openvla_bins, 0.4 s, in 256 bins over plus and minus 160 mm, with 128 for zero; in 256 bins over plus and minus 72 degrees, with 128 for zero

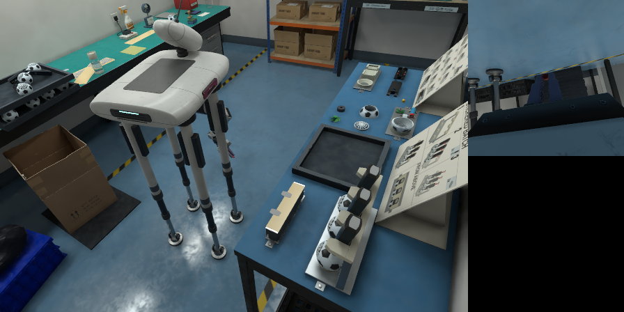R -14 -4 2235, 68 73 -4, 63 -55 54, 11. Base. Camera 1631, -10 -74 -66

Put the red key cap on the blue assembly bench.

125 108 110 128 128 128 20 128 128 128
